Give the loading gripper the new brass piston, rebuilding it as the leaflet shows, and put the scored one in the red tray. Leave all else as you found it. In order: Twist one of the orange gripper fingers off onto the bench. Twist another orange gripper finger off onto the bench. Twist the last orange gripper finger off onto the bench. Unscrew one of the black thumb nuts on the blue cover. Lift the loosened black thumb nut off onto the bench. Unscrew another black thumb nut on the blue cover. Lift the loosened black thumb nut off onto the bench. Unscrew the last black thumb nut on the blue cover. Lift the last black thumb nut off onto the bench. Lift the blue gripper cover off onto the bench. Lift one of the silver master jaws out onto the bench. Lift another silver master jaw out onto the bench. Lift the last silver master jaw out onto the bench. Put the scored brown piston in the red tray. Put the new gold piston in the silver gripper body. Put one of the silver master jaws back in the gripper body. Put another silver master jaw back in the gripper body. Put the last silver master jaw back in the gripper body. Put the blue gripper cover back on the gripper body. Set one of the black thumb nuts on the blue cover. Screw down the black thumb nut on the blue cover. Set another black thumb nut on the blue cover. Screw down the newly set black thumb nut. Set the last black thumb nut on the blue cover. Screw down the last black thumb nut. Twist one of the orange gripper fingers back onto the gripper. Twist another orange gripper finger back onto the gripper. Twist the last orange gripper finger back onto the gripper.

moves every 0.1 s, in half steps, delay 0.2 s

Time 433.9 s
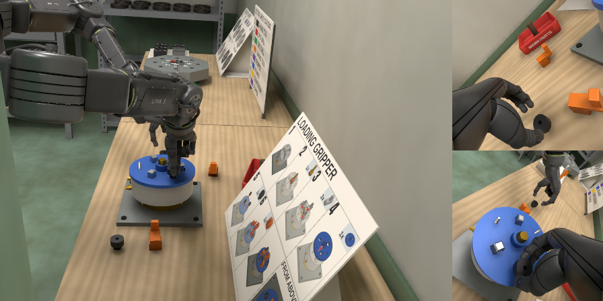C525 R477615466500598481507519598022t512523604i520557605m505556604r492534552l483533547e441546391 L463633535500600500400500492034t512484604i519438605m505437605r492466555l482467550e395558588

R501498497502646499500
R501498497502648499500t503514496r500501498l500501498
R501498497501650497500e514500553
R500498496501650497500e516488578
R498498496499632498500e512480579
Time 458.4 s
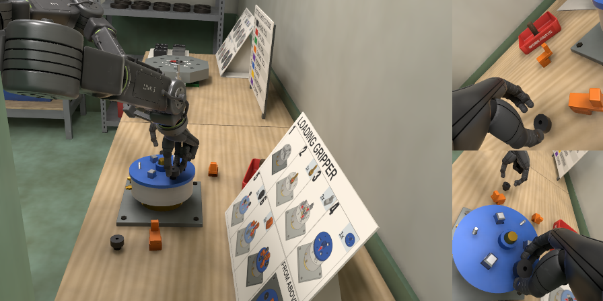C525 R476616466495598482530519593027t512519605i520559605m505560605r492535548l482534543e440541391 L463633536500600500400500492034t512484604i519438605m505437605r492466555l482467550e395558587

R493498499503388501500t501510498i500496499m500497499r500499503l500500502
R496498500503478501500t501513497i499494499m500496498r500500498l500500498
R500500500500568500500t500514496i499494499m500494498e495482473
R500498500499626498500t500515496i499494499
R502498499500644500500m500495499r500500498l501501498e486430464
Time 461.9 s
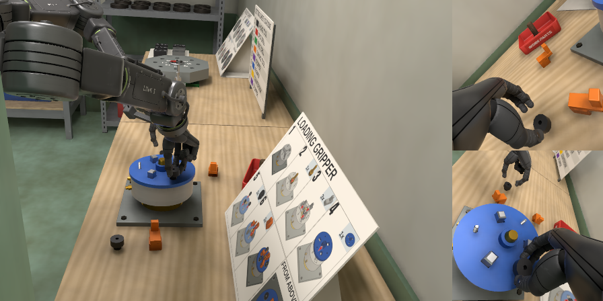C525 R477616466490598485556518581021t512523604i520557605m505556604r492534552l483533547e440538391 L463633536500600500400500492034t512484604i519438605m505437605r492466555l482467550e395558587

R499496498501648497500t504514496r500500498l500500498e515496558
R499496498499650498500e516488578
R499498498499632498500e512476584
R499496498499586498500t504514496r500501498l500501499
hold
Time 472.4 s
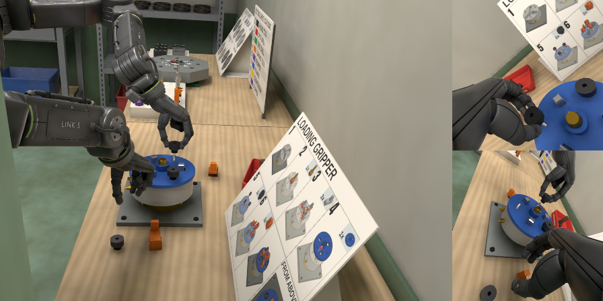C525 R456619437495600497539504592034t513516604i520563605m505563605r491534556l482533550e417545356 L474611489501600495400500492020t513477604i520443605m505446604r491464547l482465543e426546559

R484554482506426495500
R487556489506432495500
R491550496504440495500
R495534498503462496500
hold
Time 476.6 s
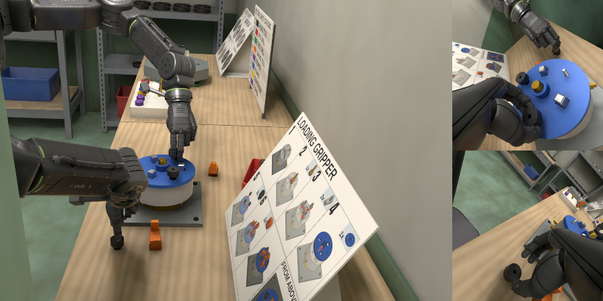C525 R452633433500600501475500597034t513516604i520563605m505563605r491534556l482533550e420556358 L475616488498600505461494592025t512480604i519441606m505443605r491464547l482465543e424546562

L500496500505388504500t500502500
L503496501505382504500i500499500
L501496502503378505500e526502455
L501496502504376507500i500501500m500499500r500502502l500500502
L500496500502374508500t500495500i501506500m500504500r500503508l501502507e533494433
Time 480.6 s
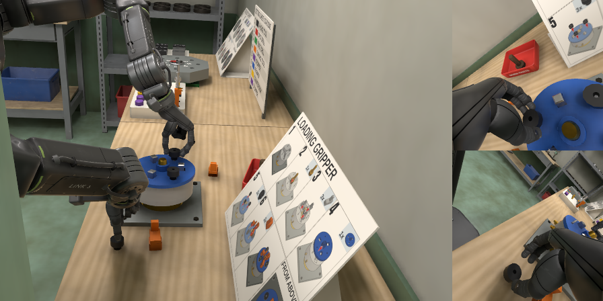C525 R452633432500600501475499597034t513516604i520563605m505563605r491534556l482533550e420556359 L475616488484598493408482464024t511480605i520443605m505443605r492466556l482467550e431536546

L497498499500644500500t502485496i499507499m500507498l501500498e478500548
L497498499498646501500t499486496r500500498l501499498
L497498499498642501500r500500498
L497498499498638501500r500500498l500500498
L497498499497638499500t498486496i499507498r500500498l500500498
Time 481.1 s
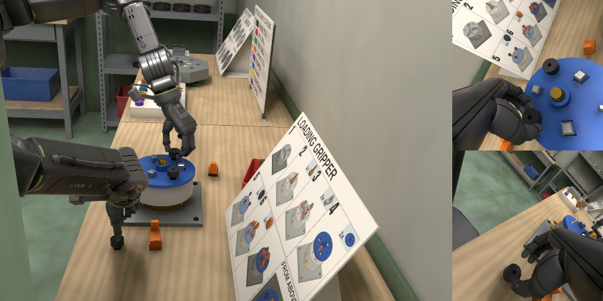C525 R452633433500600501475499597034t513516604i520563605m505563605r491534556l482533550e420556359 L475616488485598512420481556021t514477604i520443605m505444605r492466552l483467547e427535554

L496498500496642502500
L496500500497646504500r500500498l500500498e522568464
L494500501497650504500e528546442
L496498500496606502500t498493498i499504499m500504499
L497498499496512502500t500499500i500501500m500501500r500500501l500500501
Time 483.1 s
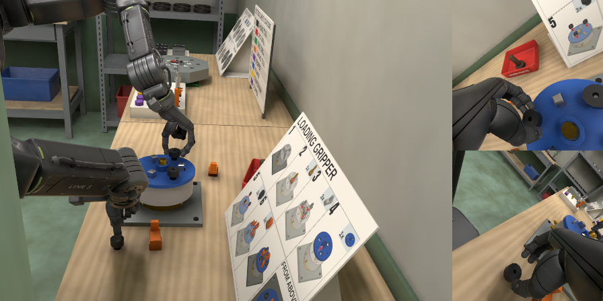C525 R452633432500600501475499597034t513516604i520563605m505563605r491534556l482533550e420556359 L475616488483598494408482466024t512480604i520443605m505443605r492466555l482468550e431536546

L497498499500646500500t500487496i500505499m500505498r500500498l500500498
L497498499500644500500t499486496i499507498m500506498r500500498
L497498499498640501500r500500498l500500498
L497498499497638499500m500507498r500500498l500500498
L497498499496640502500
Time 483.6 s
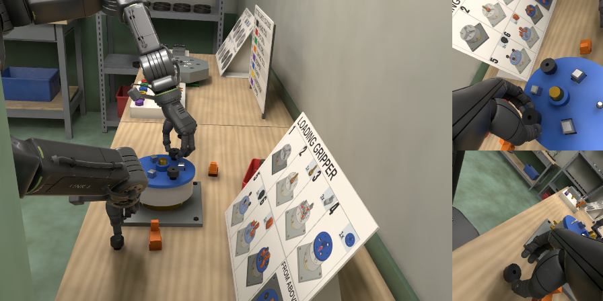C525 R452633433500600501475499597034t513516604i520563605m505563605r491534556l482533550e420556358 L474616488487598514428481567021t514477604i520443605m505443604r492466551l482467546e427537556

L496498500496644502500t498487497r500500498l500499498e515570481
L496498500497648504500
L496498500496648502500
L496498500496618502500t497487496r500499499l500499499
L496498500496572502500e517514459
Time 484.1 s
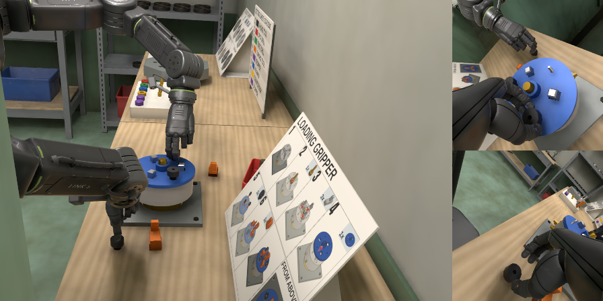C525 R452633432500600501475500597034t513516604i520563605m505563605r491534556l482533550e420556358 L475616488505598519524481595021t514477604i520443605m505443604r492466549l482466544e429551552

hold
Lt496487496r499499499
hold
Lm501506498
L499498498501468502500t499494498i500503499m500503499
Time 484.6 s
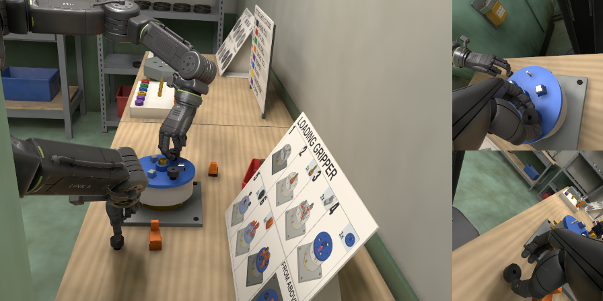C525 R452633433500600501475500597034t513516604i520563605m505563605r491534556l482533550e420556359 L475616488510598515552482583021t513477604i520443605m505443605r491465548l482465543e431552548

L499498498501420502500t501500500i500499500m499500500r501500500
L502498499500378500500t501501500m499499500e478472552
L503498501499358498500t501501500i499498500m500498500
L501498502497356499500t501502500i500498500m500498500e481436533
L498498501496360497500
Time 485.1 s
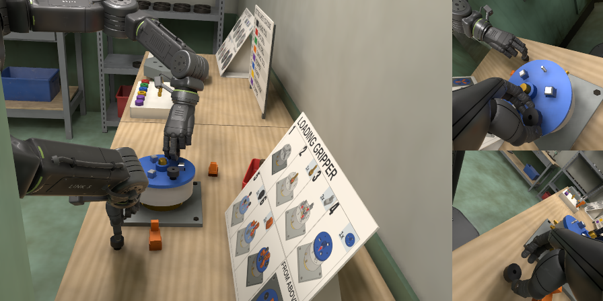C525 R452633433500600501475499597034t513516604i520563605m505563605r491534556l482533550e420556359 L475616488502598519508480598025t512479604i520441605m504442605r492465548l482465543e429550552

L496498502497362499500i500499500e494436497
L497496499497362499500t500502500r499501501l500500501e501462488
L498498501497358499500i500501500m501499500l501502502
L502498504499354498500i500500501r500501505l500502504
L500498504501352497500t500495500i500503500m501504500r500501507l500502506e523498449
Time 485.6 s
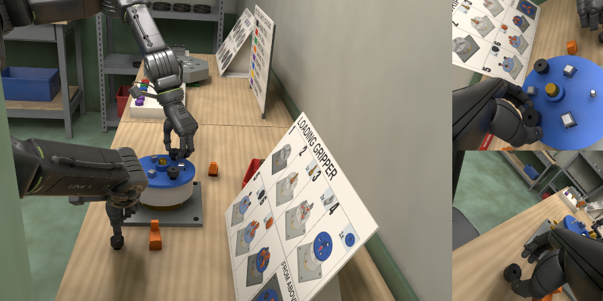C525 R452633432500600501475499597034t513516604i520563605m505563605r491534556l482533550e420556358 L475616488483598509414481547029t513482604i520440605m504440605r492466548l482465544e427537555

L500498504501350497500i500504500
L497498504503386496500i500505500e523494440
L498498501502478499500t500497499i500501500m500499500
L499498498502568499500t502491498i499502499m500502499r500499499l501499499e490486519
L497500499501626502500t503485496i499505498m499505498r500500497l501500498
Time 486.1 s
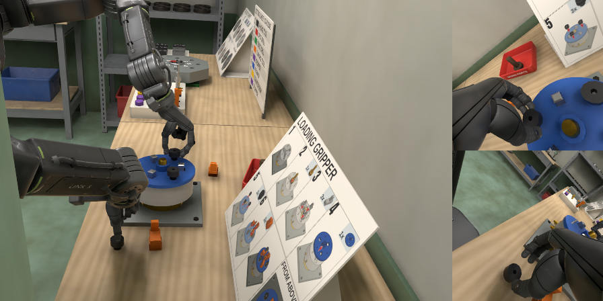C525 R452633432500600501475499597034t513516604i520563605m505563605r491534556l482533550e420556358 L475616488484598493409482464024t512480605i520443605m506443605r492467555l482468550e431536547

L496498500500644500500
L496498500500646500500t500486496i500506499m500507498r500500498l501500498
L497498499498644501500r500500498l501500498
L497498499498640501500t498488497i499507499r500500498
L497498499498638501500r500500498l500500498
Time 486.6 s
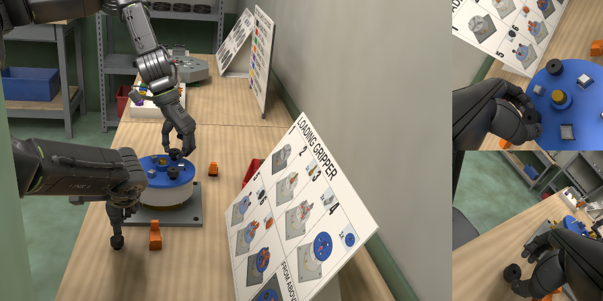C525 R452633433500600501475499597034t513516604i520563605m505563605r491534556l482533550e420556358 L474616488485598512421481558021t515477604i520443605m505443605r492466552l483467547e427536555

L496498500498640501500t497487496r500500498l500500498e509570495
L496500500496644502500
L495500503496648502500r500499498l500499498e525552453
L495498503495634503500t498490497i500505498m500505498l500499499
L498498501496552502500t499497499i500502499m500502499r499500500l500500501e513508473
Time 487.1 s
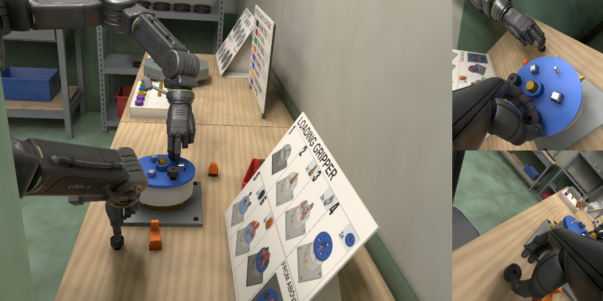C525 R452633432500600501475500597034t513516604i520563605m505563605r491534556l482533550e420556358 L474616488503598519511481598022t514477604i520444605m505443605r492466549l482467544e429549554

L500498500499456503500t500501500i499500500m500501500r500501501
L500498500500386500500t500501500i499498500m500499500e480458540
L501498502500360500500t500502500i499498500m500498500
L501498502497358499500t500502500i500498500m500497500
L500496500497364499500e492414493
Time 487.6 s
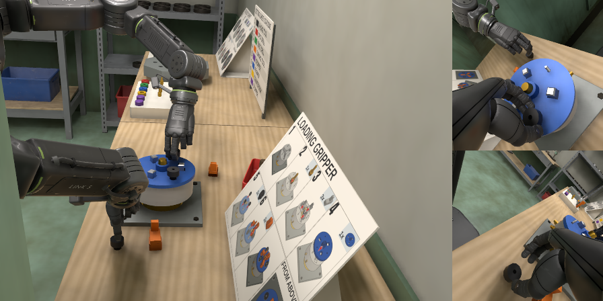C525 R452633433500600501475499597034t513516604i520563605m505563605r491534556l482533550e420556358 L475616488501598519500481598025t514479604i520441605m505442605r492467550l482467545e429548553

L498498501497368499500m500499500e496438488
L496498502497368499500t500501500r500500501l500500501e502476487
L499498503499362498500r500500502
L500498504499356498500t499501500r500500503l500500503
L502498504501352497500t498496500i500505500m500504500r500499505l500500504
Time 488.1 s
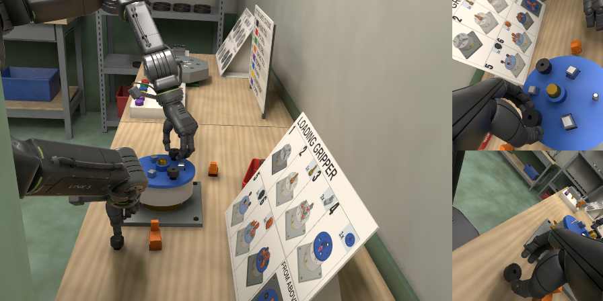C525 R452633432500600501475499597034t513516604i520563605m505563605r491534556l482533550e420556358 L474616488484598510417481552029t514481604i520440605m505440605r492467550l482467546e427534554

L499498503501350497500e527504436
L498498501501402497500t499496500m500504500
L497498499502498499500i500501500m499500500e502488487
L497500499503584501500t502491498i500502499m500502499r500500498l500500499e486490530
L496498500500632500500t502487497i499504499m500505498l501500498
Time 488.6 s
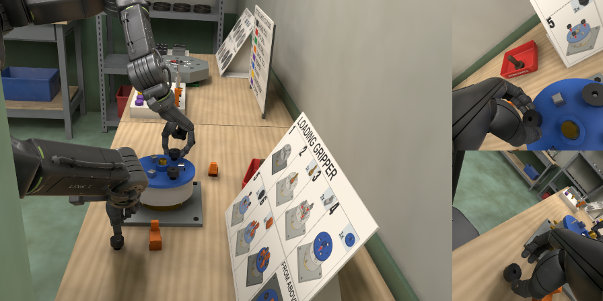C525 R452633432500600501475499597034t513516604i520563605m505563605r491534556l482533550e420556359 L475616488483598494408482466024t511480605i520444605m505443605r492466555l482467550e431535545

L496498502500644500500t501487496i499505498e478504552
L496498502498642501500t499487496i499506498m500506498r499500498l501500498
L498498501498638501500t498489497r499500498l500500498
L498498501497636499500r500500498
L498498501497636499500t497489497r500500498l500500498
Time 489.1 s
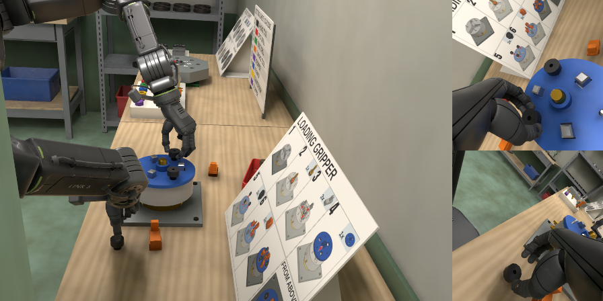C525 R452633432500600501475499597034t513516604i520563605m505563605r491534556l482533550e420556358 L474616488485598512422481560022t515477604i520444605m505443605r492466552l483467547e427535554

L496498502497640499500
L496498502496646502500r500500498l500499498e518568475
L496500502497650504500
L496498502497640504500t496489497r500499498l500499498e529532435
L496498500496596502500
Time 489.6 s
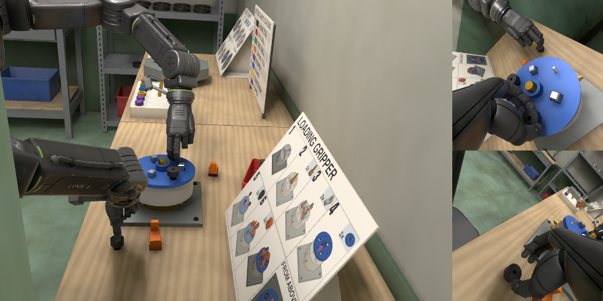C525 R452633432500600501475500597034t513516604i520563605m505563605r491534556l482533550e420556359 L474616488503598519513481597022t515477604i520443605m505443605r492466550l482466545e429549553

hold
Lt495489497r500499499l500499499
hold
hold
L502498499501452502500t498492498i499504499m500504499
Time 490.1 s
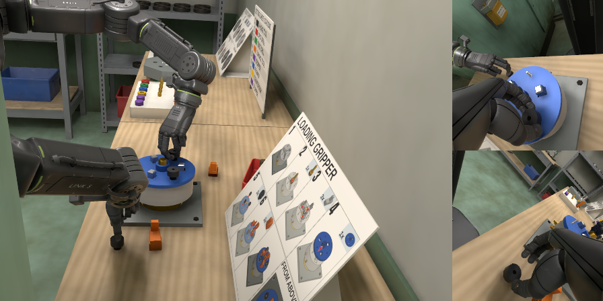C525 R452633433500600501475500597034t513516604i520563605m505563605r491534556l482533550e420556359 L474616488510598515552482584022t513478604i520444605m505443605r492465548l482465543e431551548

Re500502500 L504498498500402500500t500498500i500501500m500501500e483478541
L504498500500364500500t501500500i500499500m500499500
L503498501499354498500t501501500i500499500m500499500e479438538
L501498502497358499500t501502500i500498500m500498500
L500498500497364499500
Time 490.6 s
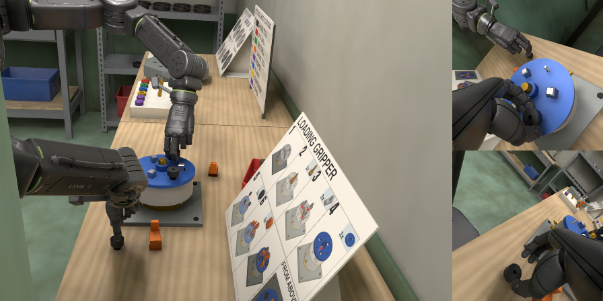C525 R452633432500600501475499597034t513516604i520563605m505563605r491534556l482533550e420556358 L475616488498598520489480597025t513479604i521441605m506442605r492464548l482465543e428545555

L496496502497368499500m500499500e497438486
L496496502497370499500e501474488
Re508492507 L498496501499368498500t500501500r500501501l500501501
L501498502498360496500l500501502
L502498504501354497500t499496500i499504500m500504500r500502508l501502507
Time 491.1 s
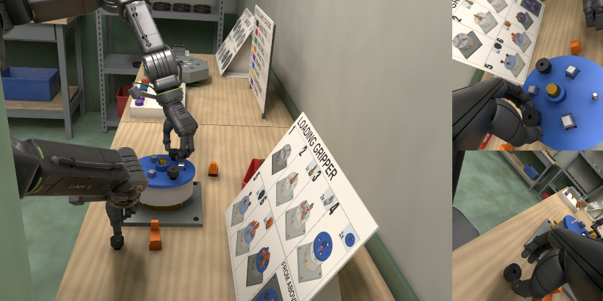C525 R452633432500600501475499597034t513516604i520563605m505563605r491534556l482533550e420556358 L474616488484598510417481553028t513480604i520441605m506440605r492464548l482465543e427534554

L500498504501350497500r500501507
L497498504501394497500t499499500i499500500m499500500
L497500499502488499500t501494499i500501500m499500500e505504488
L497500499503576501500t503488497i500503499m500503499r500500498l500500498
L497500499501630502500t503484496i500506499m500506498e479496547
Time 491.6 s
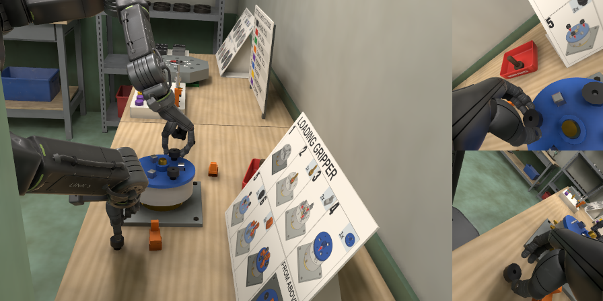C525 R452633432500600501475499597034t513516604i520563605m505563605r491534556l482533550e420555359 L475616488484598493409482463026t511481605i519442605m505442605r492466555l482467550e431535546

L496498502500644500500t502486496
L497498499498646501500t500485496i499507498m500507498r500500498l501500498
L497498499498642501500t499486496r500500498
L497498499497640499500r500500498l501500498
L497498499497638499500t498486496r500500498l500500498
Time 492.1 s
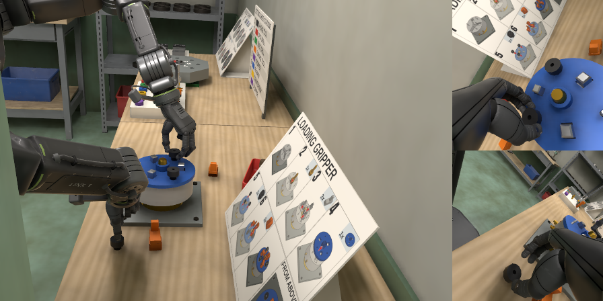C525 R452633433500600501475499597034t513516604i520563605m505563605r491534556l482533550e420555359 L474616488485598512422481559021t514477604i520443605m505443605r492466552l483467547e427536555

L496498500496642502500
L496498500496646502500r500500498l500500498e521568471
L496498500497650504500
L496498500496628502500t498491498i499505499m500505499
L497498499496542502500t499498500i500502500m500502500r500500501l500500501
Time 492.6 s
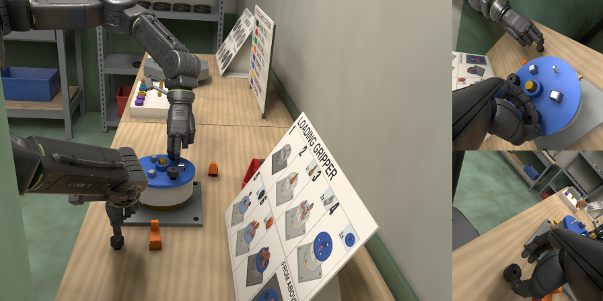C525 R452633433500600501475500597034t513516604i520563605m505563605r491534556l482533550e420555359 L475616488503598519513481597021t514477604i520443605m505443605r492467549l483467544e429549553

L500498500498448501500t500501500i500499500m500499500e492486520
L501498502500382500500t500501500m500498500
L501498502500358500500t500501500i500498500m500498500
L498498501497356499500t500501500i500499500m500498500e483428523
L498498501497360499500
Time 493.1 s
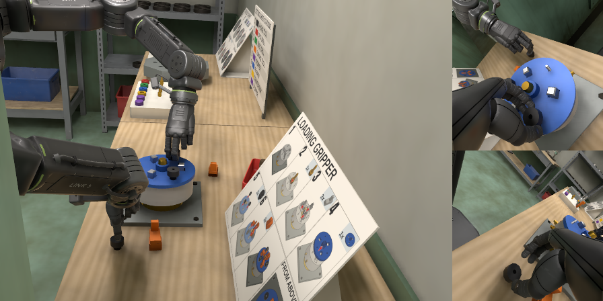C525 R452633433500600501475499597034t513516604i520563605m505563605r491534556l482533550e420555359 L475616488500598520498480598026t514479605i521441605m505441605r492467550l482467545e429549554

L498496501497362499500e496446493
L498496501497360499500t500501500
L499498503498356496500t500502500r500500502l500500501
L502498504498352496500t499498500i499502500m500502500r499500505l500500505e520494456
L502498504501350497500t499498500i499501500m500501500
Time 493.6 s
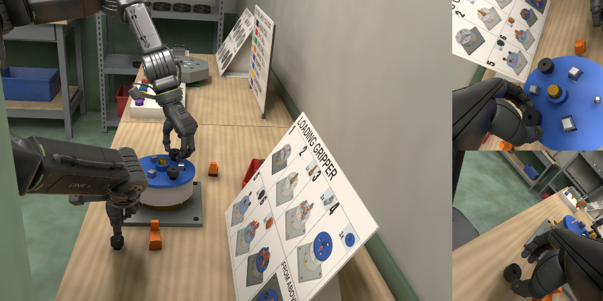C525 R452633432500600501475499597034t513516604i520563605m505563605r491534556l482533550e420555359 L474616488482598508409481538028t514481605i521440605m505440605r492467550l482467545e427536554

L499498503501356497500t500493499i499503500m500503499l500500503e527498431
L498498501502430499500t501488497i499505499m500505498r500499499l500499499
L497498499502526499500t502484496i499506499m500507498r500500497e497492504
L499498498502604499500l501500498
L497498499500638500500t503484496i500506499r500500498l501500498e479498550
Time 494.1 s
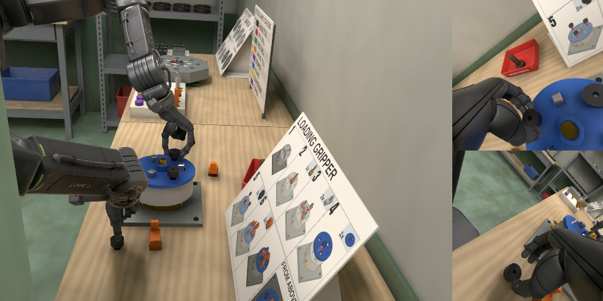C525 R452633432500600501475499597034t513516604i520563605m505563605r491534556l482533550e420555359 L475616488483598493408482465023t511479604i519443605m505443604r491466554l482467549e431535545

L497498499500644500500t501485496i500507498m500505498r500500498
L497498499500642500500r500500498l500500498
L496498497498638501500r500500498l500500498
L496498497498636501500
L497498499498638501500r500499498l500500498
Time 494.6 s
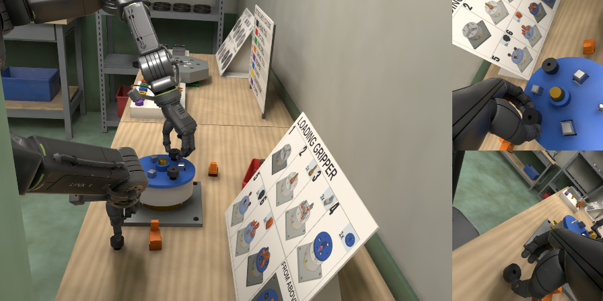C525 R452633433500600501475499597034t513516604i520563605m505563605r491534556l482533550e420555359 L475616488486598513426481564021t513477604i520443605m505443604r492467550l482467545e427536555

L496498500496642502500
L495498498496646502500e521568466
L493498499497650504500t498486496r500499499l500499499e528548442
L493498499496628502500
L496498500497582504500
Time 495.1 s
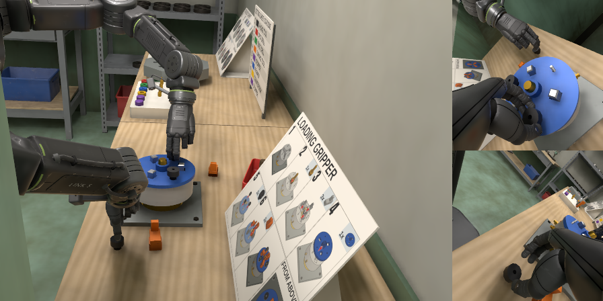C525 R452633433500600501475500597034t513516604i520563605m505563605r491534556l482533550e420555359 L475616488502598519509481598021t514477604i520443605m505443604r492466549l482467544e428548555

L496498500
Lr500499499l500499500e506500486
L496498500500502500500
Lt499491497i499505499m500504499
hold
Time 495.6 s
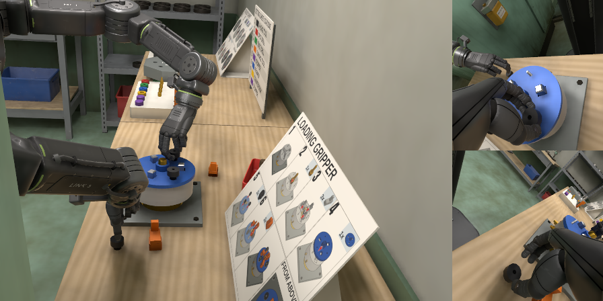C525 R452633433500600501475499597034t513516604i520563605m505563605r491534556l482533550e420555359 L475616488509598515552483583021t512477604i520443605m505443604r492464547l481465543e431552547

L497498499500478500500t499495499i499503500m500502500
L500498500502432499500t500499500i500501500m500501500e490486528
L502498499502386499500t501500500i500499500m500499500
L501498502500360500500t501500500i500498500m500498500e476450549
L501498502499356498500t501501500i500497500m500497500
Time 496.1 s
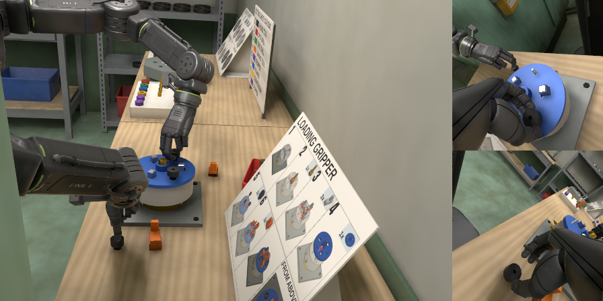C525 R452633432500600501475499597034t513516604i520563605m505563605r491534556l482533550e420555359 L475616488504598519523481595024t511479605i520442605m505443605r492464547l481465543e430549551

L499498503496360497500e488414507
L498498501496366497500m500499500e494416485
L498498501497370499500i500501500m500501500e498454488
L498496501499372498500t500502500i500501500m500501500r500500501l500500501e504488486
L502496504499366498500
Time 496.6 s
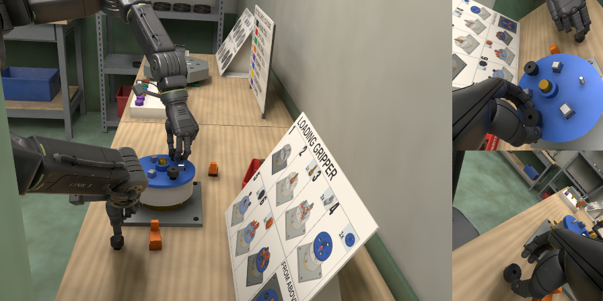C525 R452633432500600501475499597034t513516604i520563605m505563605r491534556l482533550e420555359 L475616488487598513430481569028t512480605i520440605m505440605r492464547l481465543e427534554

L503498505501358497500t501498500i500502500m500499500r500502508l501503507
L501498506501352497500i500501500m500500501e525504444
L497498504503356496500t501493499i499503500m500502500r500501505l501502504
L498498501503430496500t501488498i499505499m500506499r500500499l500499499
L499498498502526499500t502484496i499507498m500507497l501500498e497500508
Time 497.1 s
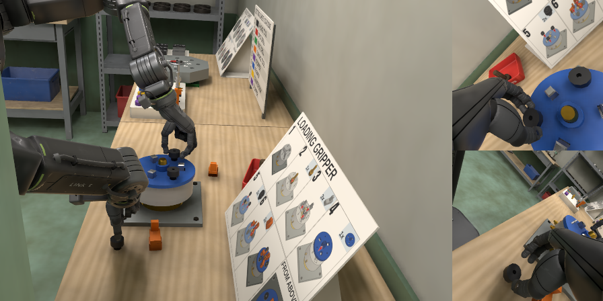C525 R452633433500600501475500597034t513516604i520563605m505563605r491534556l482533550e420555359 L475616489482598495405482475026t512480605i520442605m505441605r492466555l482468549e430535546

L499500498500604500500l501500498
L498498501501638502500t502484495i499507498m500507498r500500498l501500498e478498552
L497498499500644500500t502484496m500506499r500500498
L497498499500642500500t501485496r500500498l500500498
L497498499498638501500r500500498l500500498
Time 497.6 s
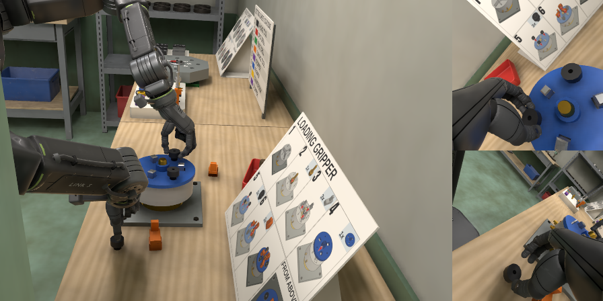C525 R452633433500600501475500597034t513516604i520563605m505563605r491534556l482533550e420555359 L475616488482598504404481519022t513478604i520444605m505443604r492466552l483467547e429535550

L497498499497638499500
L497498499497638499500t500485496r500500498l500499498
L496498500496644502500
L496500500497648504500e520564465
L494500501497650504500t499485496r500499499l500499499
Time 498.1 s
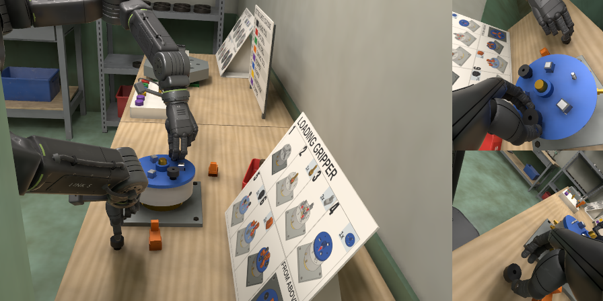C525 R452633433500600501475500597034t513516604i520563605m505563605r491534556l482533550e420555359 L475616488494598518466481592022t513478605i520443605m505443605r492466549l482467544e427542557

L496498500496606502500t499492498i500504499m500503499
L497498499496514502500t500499500i500501500m500501500r500500501l500500501
L500498500498424501500t500501500i500499500m500499500r500501501l500501501e488480529
L501498502500372500500t500501500i500498500m500498500
L499498503499358498500t500502500i500497500m500497500
